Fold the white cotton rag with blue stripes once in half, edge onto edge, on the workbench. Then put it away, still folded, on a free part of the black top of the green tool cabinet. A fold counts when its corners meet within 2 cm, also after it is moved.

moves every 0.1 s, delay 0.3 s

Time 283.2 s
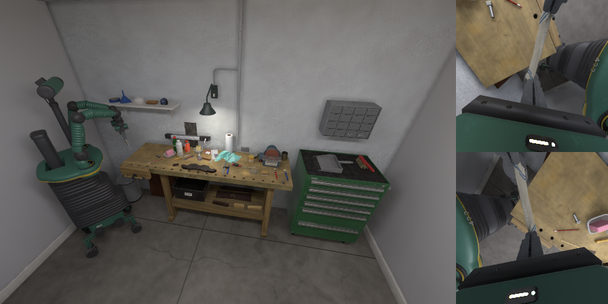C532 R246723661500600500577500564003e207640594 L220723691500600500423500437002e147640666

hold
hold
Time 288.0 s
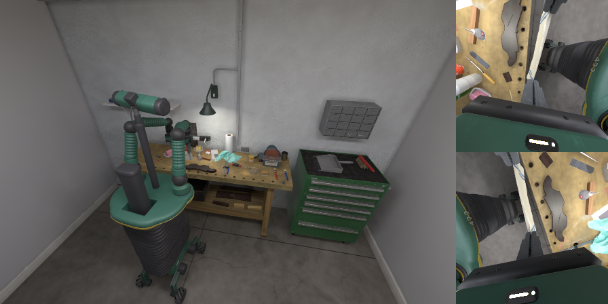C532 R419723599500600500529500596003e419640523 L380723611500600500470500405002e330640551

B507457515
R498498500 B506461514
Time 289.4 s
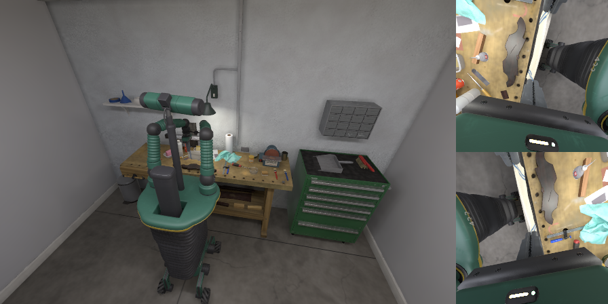C532 R453723600500600500519500598003e465640524 L414723607500600500481500402002e374640541

hold
hold
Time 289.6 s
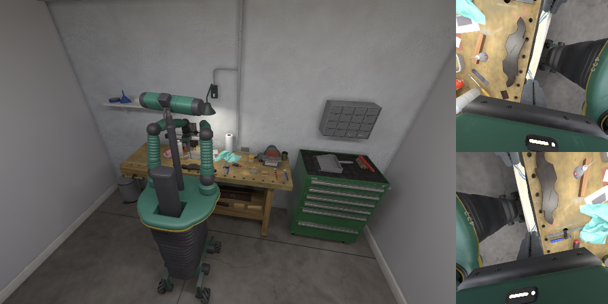C532 R453723600500600500519500598003e465640524 L414723607500600500481500402002e374640541

hold
B500497500
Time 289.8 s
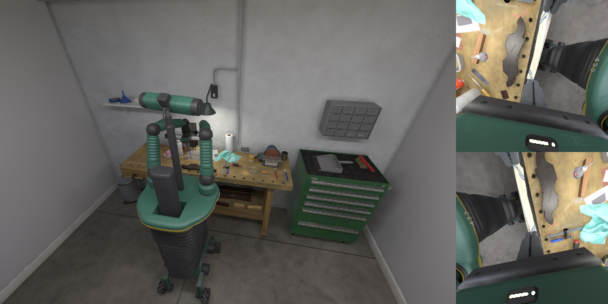C532 R453723600500600500519500598003e465640524 L413723607500600500481500402002e374640541

B500494500
B501490500
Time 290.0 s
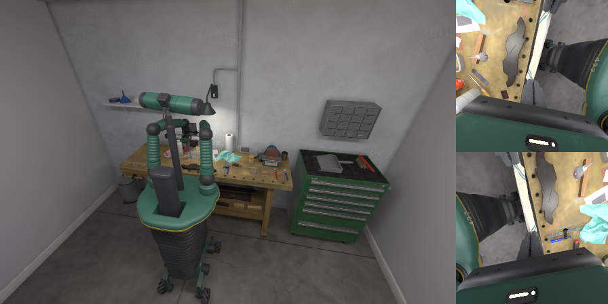C532 R453723600500600500519500598003e465640524 L414723607500600500481500402002e374640541

B501486500
B501483500
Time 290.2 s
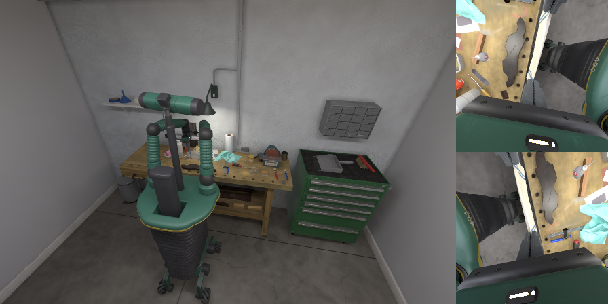C532 R453723600500600500519500598003e467640523 L414723607500600500481500402002e375640541

B501480500
B502476500
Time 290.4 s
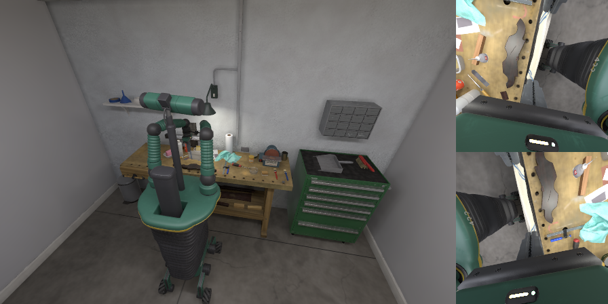C532 R456723599501600500519500598003e469640523 L417723607501600500481500402002e378640540

B502473500
B502470500
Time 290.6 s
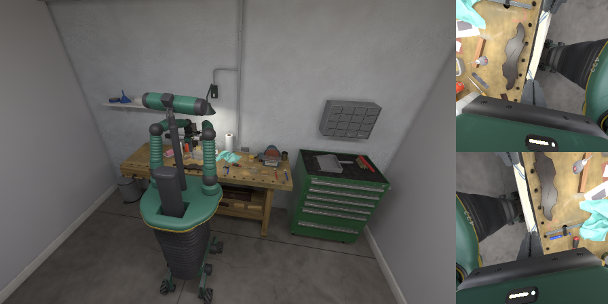C532 R461723599500600500519500598003e474640522 L421723606500600500481500402002e382640540

B502467500
B503463500
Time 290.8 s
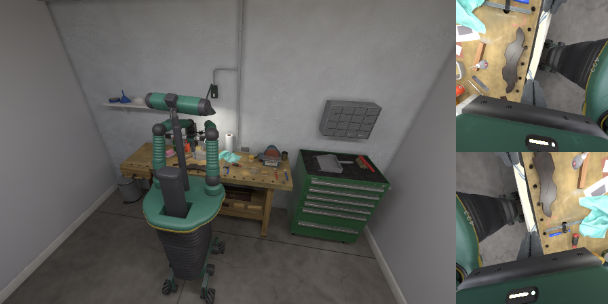C532 R465723598500600500519500598003e477640522 L426723605500600500481500402002e385640540

B503460500
B503457500
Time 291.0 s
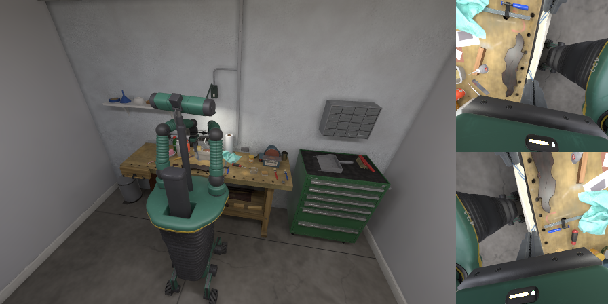C532 R474723597500600500519500598003e487640521 L434723604500600500481500402002e395640538

B503455500
B503452500
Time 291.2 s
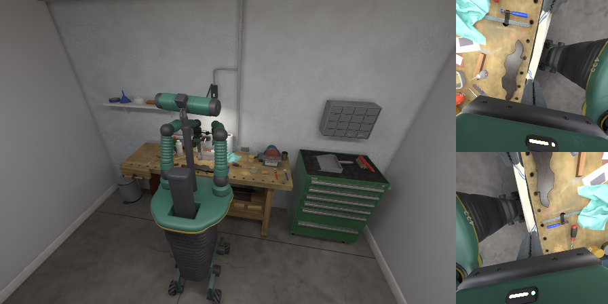C532 R480723596500600500519500598003e491640520 L441723604500600500481500402002e399640538

B504449500
B504446500
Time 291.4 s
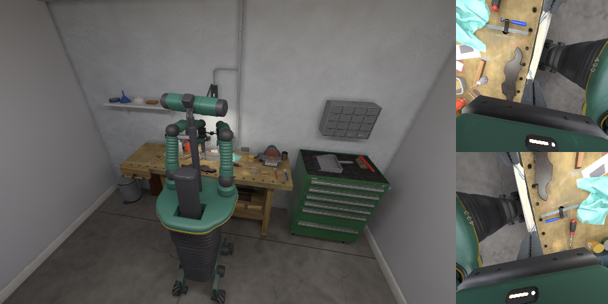C532 R492723595500600500519500598003e505640519 L453723602500600500481500402002e413640536

B504444500
B504442500
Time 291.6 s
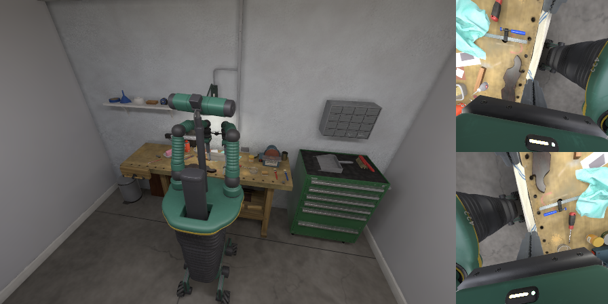C532 R503723594500600500519500598003e516640518 L464723601500600500481500402002e424640535

B504440500
B504437500
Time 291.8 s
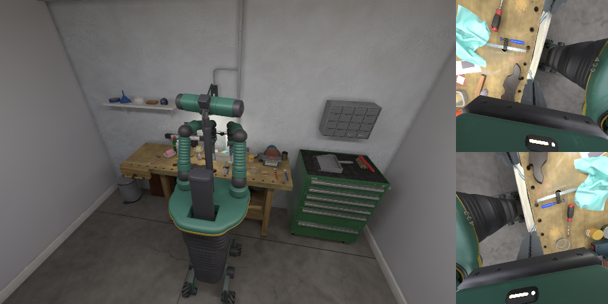C532 R512723593500600500519500598003e522640517 L473723600500600500481500402002e430640534

B504435500
B505434499
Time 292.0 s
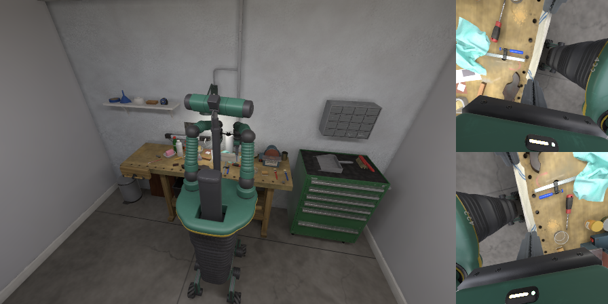C532 R525723591500600500519500598003e535640515 L486723598500600500481500402002e443640533

B505432499
B505430500
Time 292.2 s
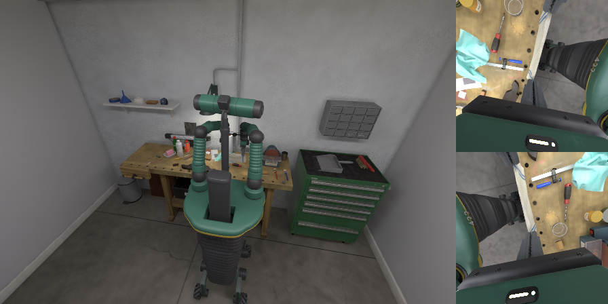C532 R539723589500600500519500598003e548640514 L499723597500600500481500402002e457640531

B505429500
B505428500
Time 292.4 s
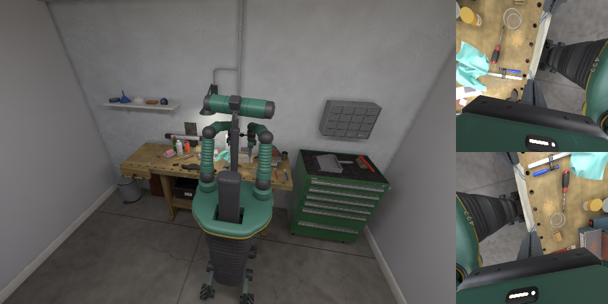C532 R558723587500600500519500598003e570640511 L518723595500600500481500402002e479640529

B505427500
B505426500
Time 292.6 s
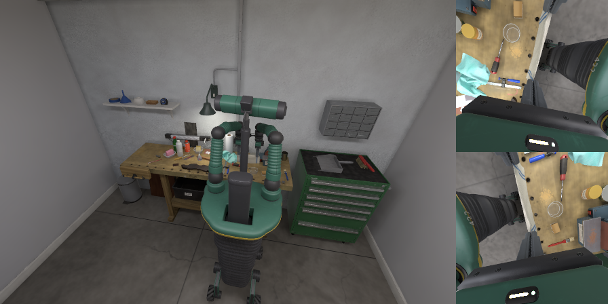C532 R573723585500600500519500598003e586640509 L534723593500600500481500402002e494640527

B505426500
B505425500
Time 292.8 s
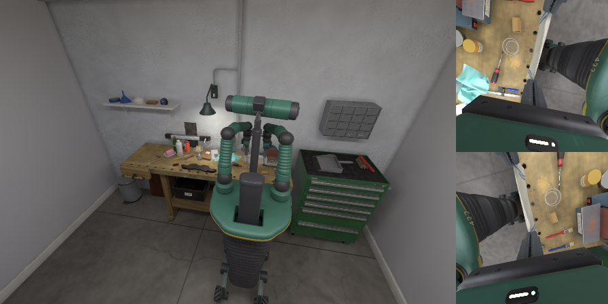C532 R589723583500600500519500598003e602640507 L550723591500600500481500402002e510640525

B505425500
B505424500
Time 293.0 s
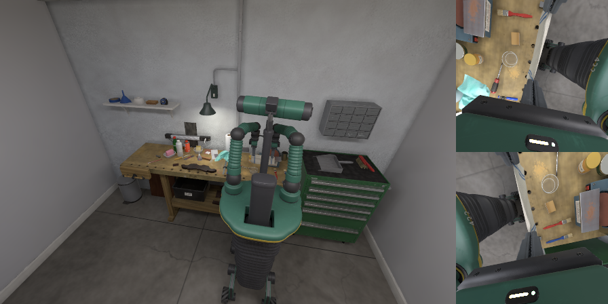C532 R605723581500600500519500598003e618640505 L566723589500600500481500402002e526640523

B505424500
B505424500
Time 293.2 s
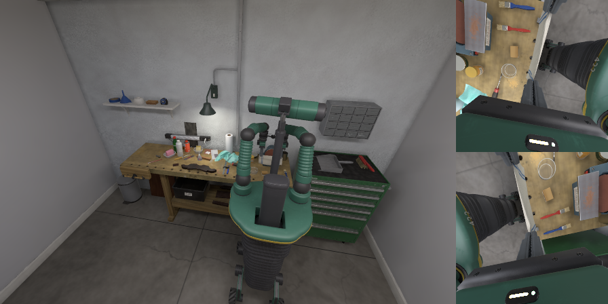C532 R622723579500600500519500598003e634640503 L582723587500600500481500402002e543640521

B505425500
B505425500
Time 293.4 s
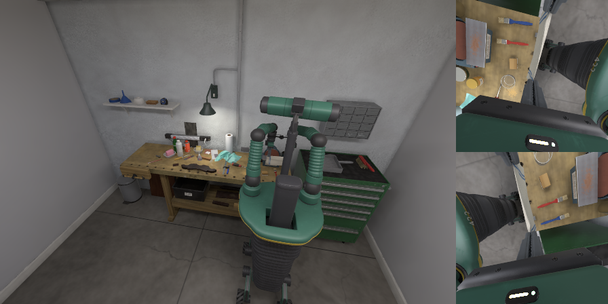C532 R638723577500600500519500598003e651640501 L599723585500600500481500402002e559640519

B506425500
B506426500
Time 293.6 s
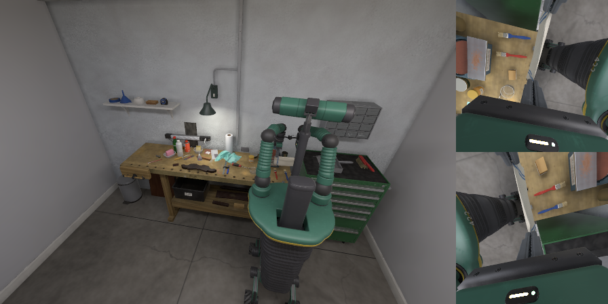C532 R655723575500600500519500598003e667640499 L616723583500600500481500402002e576640517

B505427499
B504428499
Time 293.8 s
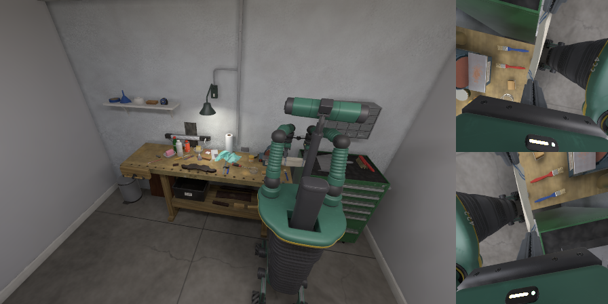C532 R671723573500600500519500598003e684640497 L632723581500600500481500402002e592640515

B505429500
B505431500
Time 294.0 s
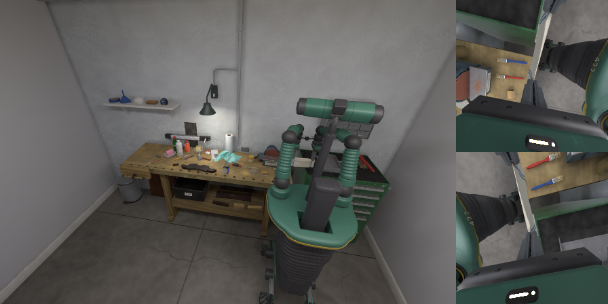C532 R688723572500600500519500598003e700640495 L648723579500600500481500402002e608640513

B505433500
B504434500
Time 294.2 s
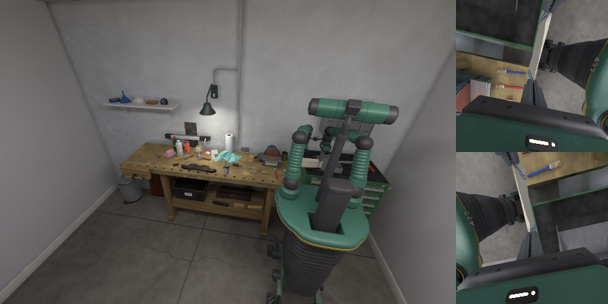C532 R703723569500600500519500598003e716640494 L664723577500600500481500402002e624640511

B504436500
B504438500
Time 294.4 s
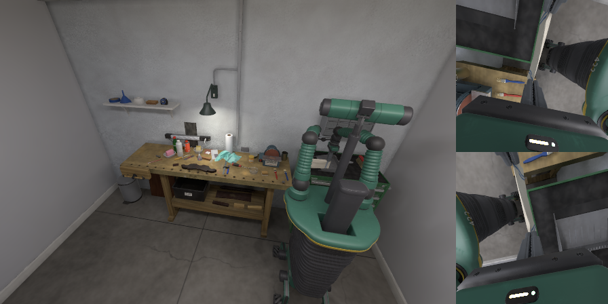C532 R718723568500600500519500598003e730640492 L679723575500600500481500402002e639640509

B505440500
B504442500
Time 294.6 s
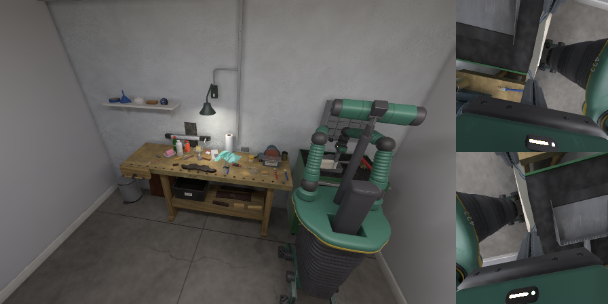C532 R732723566500600500519500598003e744640490 L693723573500600500481500402002e653640508

B504444500
B504446500
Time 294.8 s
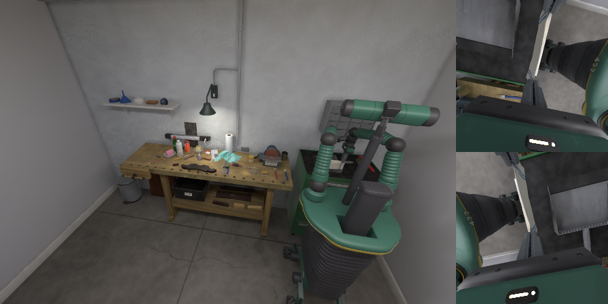C532 R746723564500600500519500598003e758640488 L706723572500600500481500402002e666640506

B504449500
B503452500
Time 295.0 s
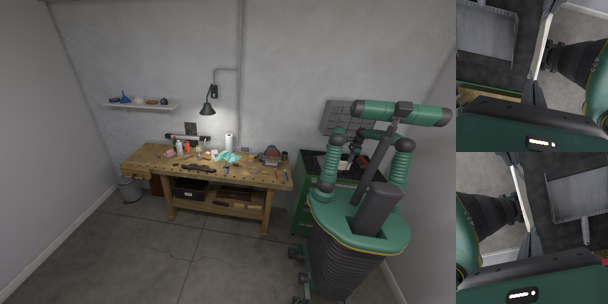C532 R755723563500600500519500598003e764640488 L716723571500600500481500402002e672640505

B503455500
B503458500
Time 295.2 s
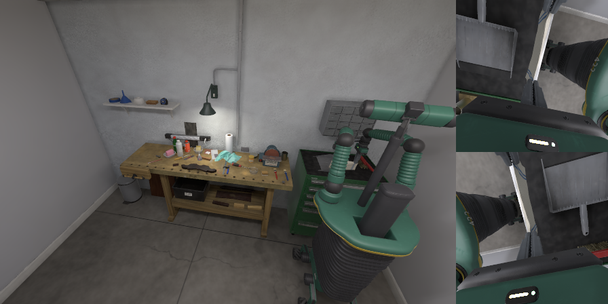C532 R769723562500600500519500598003e781640486 L730723569500600500481500402002e690640503

B503461500
B502464500
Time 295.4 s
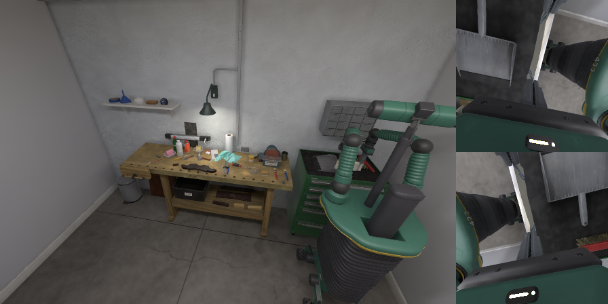C532 R780723560500600500519500598003e791640484 L740723568500600500481500402002e699640502

B502467500
B502470500
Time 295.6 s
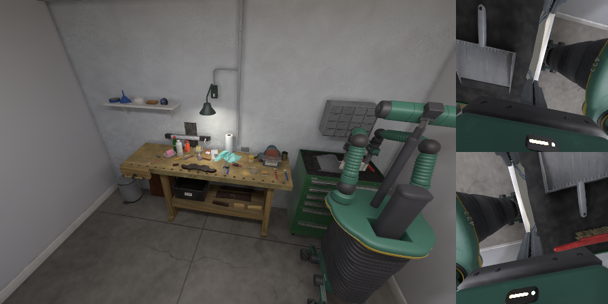C532 R788723559500600500519500598003e800640483 L749723567500600500481500402002e708640501

B502473500
B501477500
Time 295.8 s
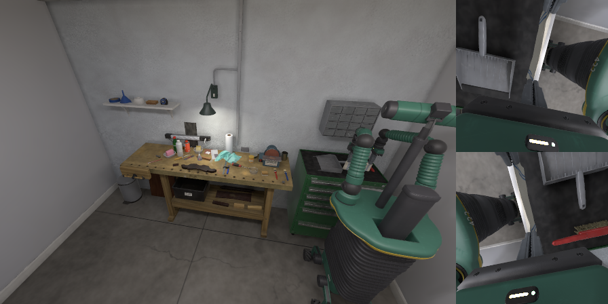C532 R795723558500600500519500598003e807640482 L756723566500600500481500402002e715640500

B501481500
B501484500
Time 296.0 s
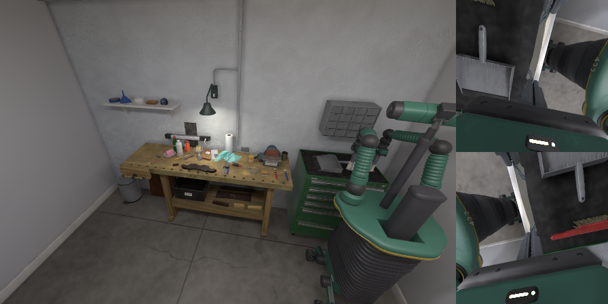C532 R801723558500600500519500598003e813640482 L762723565500600500481500402002e721640499

B501487500
B501490500
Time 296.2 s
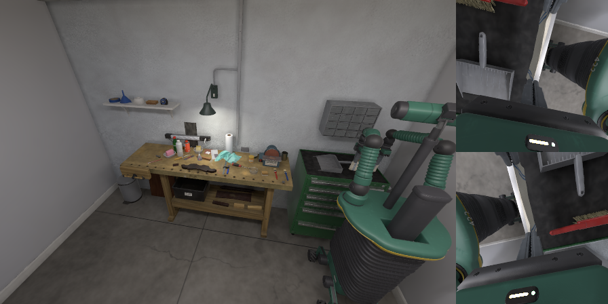C532 R805723557500600500519500598003e816640481 L766723565500600500481500402002e724640499

B501494499
hold
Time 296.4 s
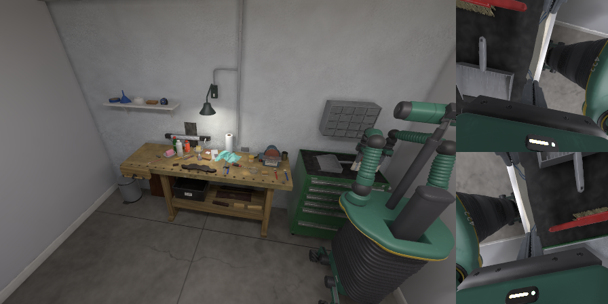C532 R808723557500600500519500598003e819640481 L769723564500600500481500402002e727640498

hold
hold
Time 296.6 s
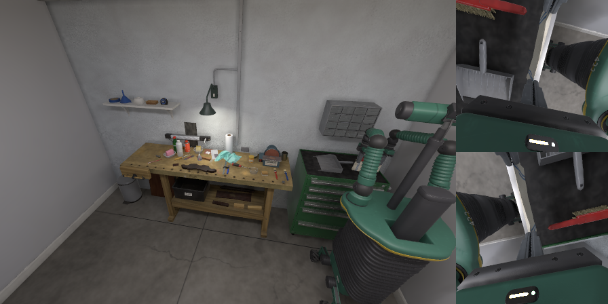C532 R810723557500600500519500598003e822640481 L771723564500600500481500402002e730640498

hold
hold
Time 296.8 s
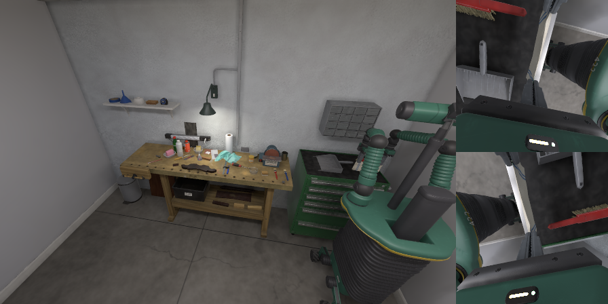C532 R811723557500600500519500598003e822640481 L771723564500600500480500402002e730640498

hold
R502503518 L502502518
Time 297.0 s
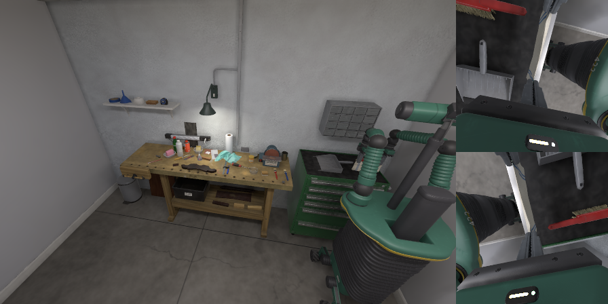C532 R810723557500600500519500598003e822640481 L771723564500600500480500402002e730640498

R503506538 L503506537
R503510549500499500500 L503510549500499500500
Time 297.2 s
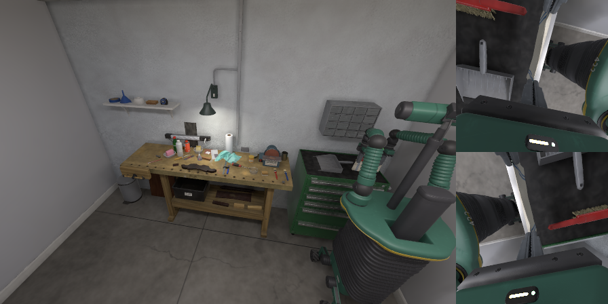C532 R810723557500600500519500598003e822640481 L770723564500600500480500402002e730640498

R503510550 L503511550
R503509547 L503509547
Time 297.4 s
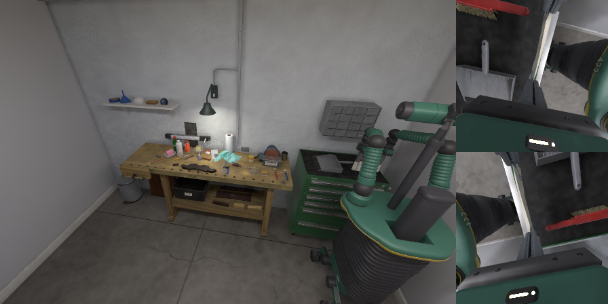C532 R811724563500600500519500598003e823642489 L771724571500600500480500402002e731642506

R503508544 L503507543
R503510541 L503509540502499499500
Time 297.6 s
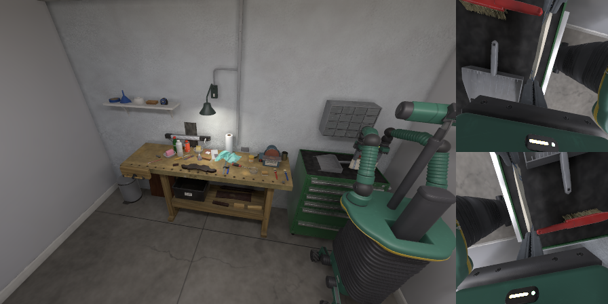C532 R811726572500600499519501598003e823645494 L772727579500600499481499402002e732644511

R503515537501499500500 L503515537
R502524527 L502524528501499500500
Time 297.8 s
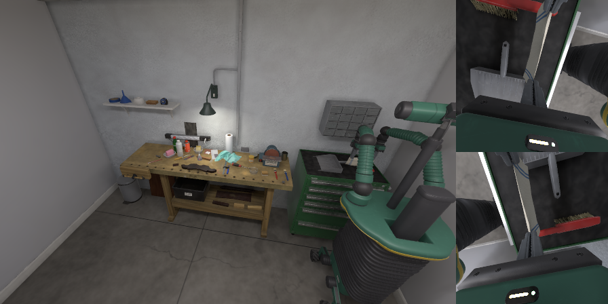C532 R812729584500600499519501598003e824653507 L772729592500600499481499402002e734652524

R501531515 L501531515
R499532500 L500531499
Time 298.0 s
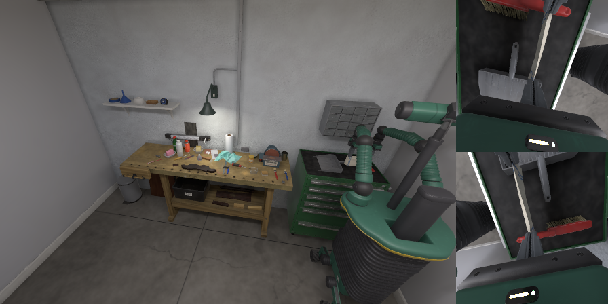C532 R813732593500600499518501598003e824660515 L773732600500600500482500402002e736658531

R498529487 L499528487
R496521477 L496522477
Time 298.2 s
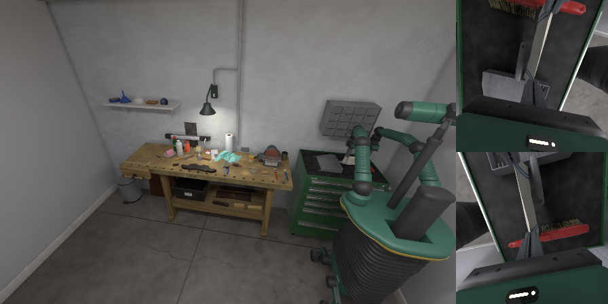C532 R813737596500600499518501598003e824663518 L773737604500600499482499402002e737660533

R495516471 L495516471
R495513468 L495513468
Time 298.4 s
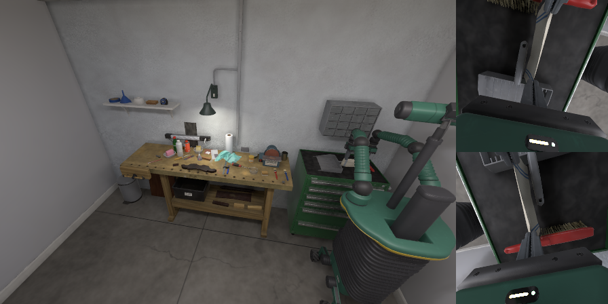C532 R813745596500600499518501598003e824664519 L773745603500600500482500402002e737662535

R495513468 L495513468
R495515470 L495515470
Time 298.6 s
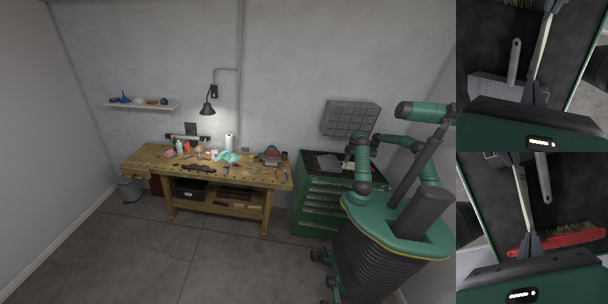C532 R812750589500600500518500598003e824659515 L772750597500600501482501402002e735658531

R495518473 L495517473
R496519475 L495519475
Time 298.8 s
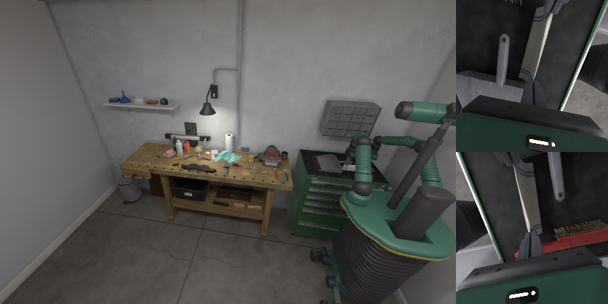C532 R810753583500600500518500598003e824656511 L771753590500600501482501402002e734654527

R496520475 L495520475
R496520475 L496521475
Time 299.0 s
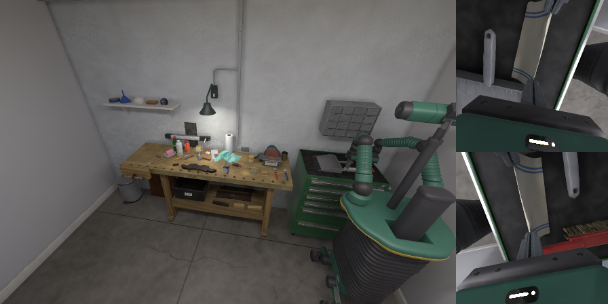C532 R809757577500600500518500598003e824654508 L770757584500600501482501402002e733652524

R496519476 L496519476
R498511484 L497511484
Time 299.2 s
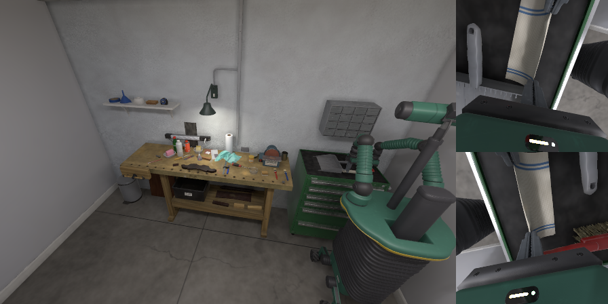C532 R809762572500600500518500598003e824652506 L769762579500600500482500402002e733651523

R499503494
hold
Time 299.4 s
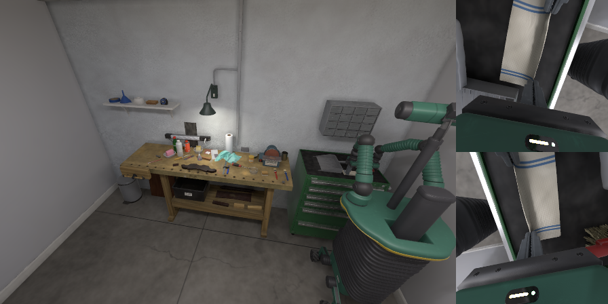C532 R808766567500600500518500598003e823652505 L768766574500600500482501402002e733650522

hold
hold
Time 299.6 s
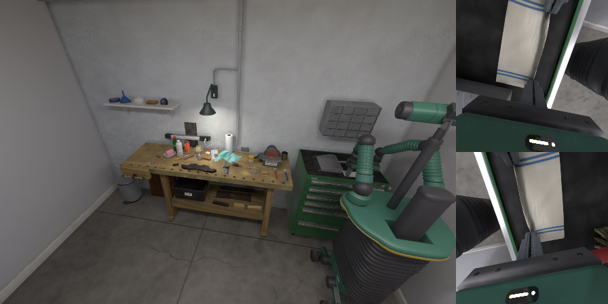C532 R807767566500600500518500598003e823651505 L768767573500600501482501402002e733650521

hold
hold
